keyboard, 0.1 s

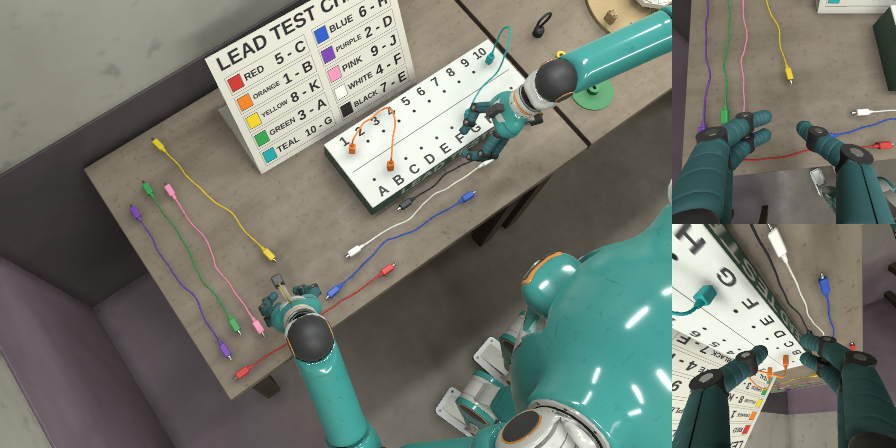R 263 1216 585, -49 87 -8, 15 0 -99, 35, tips 0 -27 145, 12 26 147, -12 26 147. L -99 1230 268, -23 86 46, 88 -2 47, 27, tips 0 23 146, 12 -22 147, -12 -22 147. Base. Camera 1351, 0 95 32, 100 0 0

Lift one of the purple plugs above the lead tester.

L> a14 f2 s8 k3 q1 l2
